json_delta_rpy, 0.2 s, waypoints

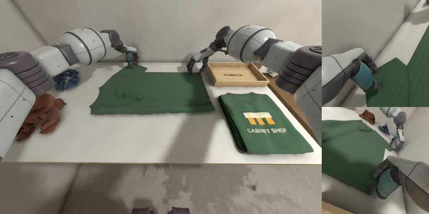R 928 -252 22, 0 2 -100, 4 100 2, 37, tips 21 29 153, 30 87 155, 6 87 154. L 1027 210 21, 2 -1 -100, -86 50 -3, 37, tips 21 -29 153, 30 -87 155, 6 -87 155. Base. Head 0 52. Camera 234 0 494, 62 0 -79, 0 -100 0

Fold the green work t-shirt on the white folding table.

{"right": {"position": {"x": 1.0, "y": 1.0, "z": -4.0}, "rotation": {"roll": 0.2, "pitch": 0.1, "yaw": 0.0}, "grip": 0.24, "thumb": {"thumb_x": 0.0, "thumb_y": 5.0, "thumb_z": 0.0}, "index": {"index_x": 0.0, "index_y": -6.0, "index_z": 0.0}, "middle": {"middle_x": 0.0, "middle_y": -5.0, "middle_z": 0.0}}, "left": {"position": {"x": 0.2, "y": 0.5, "z": -3.3}, "rotation": {"roll": -0.1, "pitch": 0.0, "yaw": 0.0}, "grip": 0.23, "thumb": {"thumb_x": 0.9, "thumb_y": -4.1, "thumb_z": 0.4}, "index": {"index_x": 0.0, "index_y": 5.0, "index_z": 0.0}, "middle": {"middle_x": 0.0, "middle_y": 5.1, "middle_z": 0.0}}, "base": {"forward": -0.1, "left": 0.0, "turn_left": 0.0}}
